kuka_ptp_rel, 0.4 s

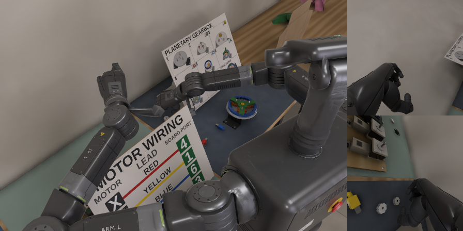R joints 79 21 -95 77 59 -41 3, 591 -13 42, 27 -16 -95, 50 87 0, 21, tips 17 21 107, 17 72 108, 6 44 74, -10 40 66, -21 39 60. L joints 71 69 -61 131 21 -47 61, 519 208 343, 73 -15 -67, -62 28 -73, 29, tips 15 -16 107, 16 -77 107, 6 -43 74, -10 -40 66, -22 -39 59. Torso joints 296. Base. Camera -188 445 958, 59 -37 -72, -54 -84 0

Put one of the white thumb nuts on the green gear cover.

R: PTP_REL {A1 -0.99, A2 -0.37, A3 -0.08, A4 -1.31, A5 0.36, A6 0.94, A7 -0.83}
R: GRIP(21.1)
L: GRIP(29.6)
